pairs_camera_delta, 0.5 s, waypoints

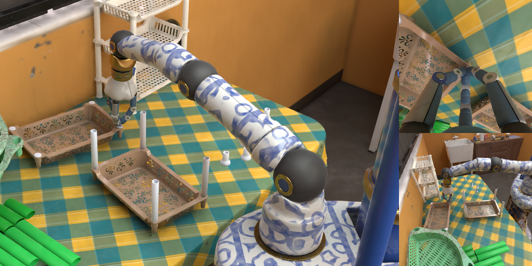R -233 -40 1929, -12 79 60, 71 49 -50, 0, tips 0 -7 147, 7 4 148, -7 4 148. Camera 1119, 6 -83 -55

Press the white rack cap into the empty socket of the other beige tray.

position x=-1 y=+4 z=+2 grip=-1 thumb thumb_x=+0 thumb_y=+5 thumb_z=-3 index index_x=-6 index_y=-4 index_z=-4 middle middle_x=+6 middle_y=-3 middle_z=-4
